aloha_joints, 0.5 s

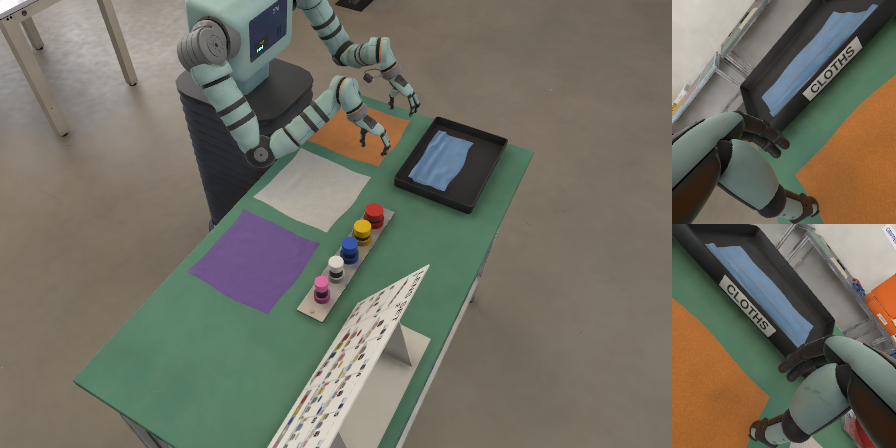R joints 38 14 -37 108 44 -120 89, 475 -37 53, 0 0 -100, 100 3 0, 55, tips 13 5 104, 18 73 105, 3 73 105. L joints 24 20 -18 120 46 -117 72, 469 171 53, 0 0 -100, -100 -3 0, 55, tips 12 -6 105, 18 -73 105, 3 -73 105. Torso joints 255. Base. Camera 982 -1134 1103, -33 56 -76, 87 50 0
[0.411, 0.349, -0.320, 2.089, 0.805, -2.047, 1.251, 0.68, 0.012, -0.006, 0.105, 0.018, -0.073, 0.105, 0.003, -0.073, 0.105, 0.661, 0.237, -0.654, 1.892, 0.772, -2.087, 1.550, 0.69, 0.013, 0.005, 0.104, 0.018, 0.073, 0.105, 0.003, 0.073, 0.105, 0.255, 0.000, 0.000, 0.000]

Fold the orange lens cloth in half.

[0.399, 0.353, -0.327, 2.088, 0.794, -2.029, 1.246, 0.69, 0.013, -0.005, 0.105, 0.018, -0.074, 0.105, 0.003, -0.074, 0.105, 0.652, 0.238, -0.664, 1.892, 0.761, -2.076, 1.550, 0.69, 0.013, 0.005, 0.104, 0.018, 0.073, 0.105, 0.003, 0.073, 0.105, 0.255, 0.000, 0.000, 0.000]
